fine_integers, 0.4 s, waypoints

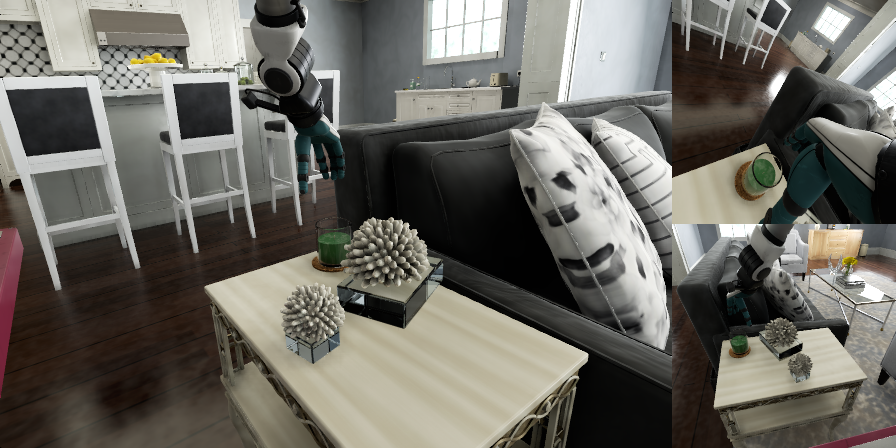R 839 263 203, 0 0 -100, 84 55 0, 96, tips 15 -13 122, 21 107 124, 4 107 125, -13 108 121. Camera 439 -381 373, 53 78 -33, 81 -58 -5
83912,26276,20318,14954,27603,-9,9600,1506,-1318,12209,2141,10716,12369,360,10744,12454,-1257,10785,12108

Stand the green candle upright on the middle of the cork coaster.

done
